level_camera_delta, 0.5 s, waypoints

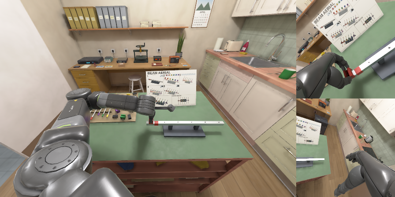R 373 35 177, 0 100 0, 62 0 79, 96, tips 15 -12 123, 21 106 124, 4 106 125, -13 107 122, -28 104 102. L 10 447 390, 0 100 0, -7 0 -100, 24, tips 15 -26 124, 23 -65 125, 6 -65 125, -10 -43 56, -22 -42 51. Base. Head 38 36. Camera 554, -1 61 79, 100 2 0

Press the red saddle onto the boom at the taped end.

R500500500 L500511499500500500485t501484496i499507498m500508497r500500500l501501500 B500500500
